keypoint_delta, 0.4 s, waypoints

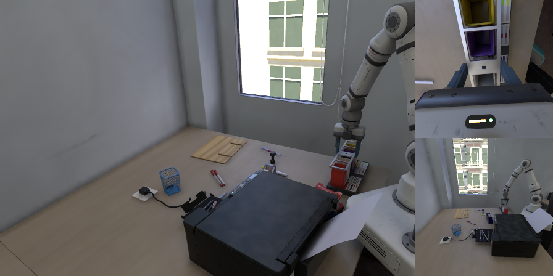R 533 660 1145, 0 100 0, 81 0 -59, 65. Base. Camera 785, -4 43 90, 100 9 0

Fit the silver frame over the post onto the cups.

R500511502505500496494500504 B500500500
